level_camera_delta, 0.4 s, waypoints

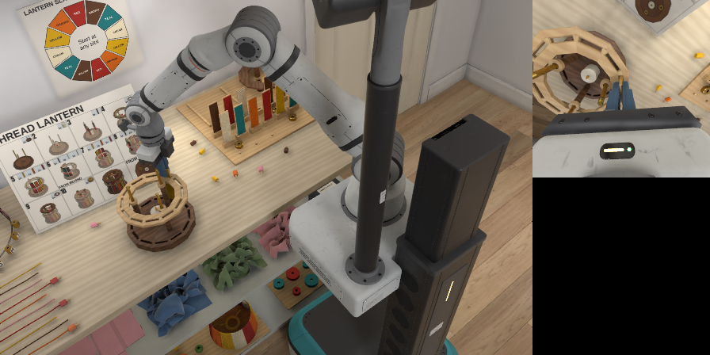R -368 954 960, 0 100 1, 34 -1 94, 4. Base. Camera 1092, -6 72 69, 100 9 0

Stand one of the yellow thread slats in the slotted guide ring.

R500504500499500500517 B500500500
